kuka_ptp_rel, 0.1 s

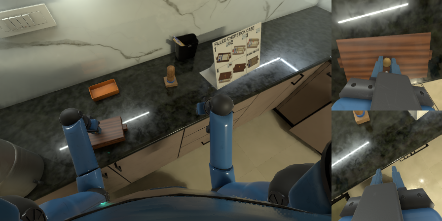R joints 1 -1 133 0 -104 -1, 479 -220 988, 48 0 -88, 0 -100 0, 30. L joints 18 4 110 5 -103 -19, 475 320 876, 20 -3 -98, -5 -100 2, 23. Torso joints 694. Base. Head -6 57. Camera 100 -7 1607, 54 -5 -84, -10 -100 0

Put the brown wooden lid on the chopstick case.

L: PTP_REL {A1 0.06, A2 -0.69, A3 0.41, A4 0.14, A5 1.22, A6 -0.11}
L: GRIP(0.3)
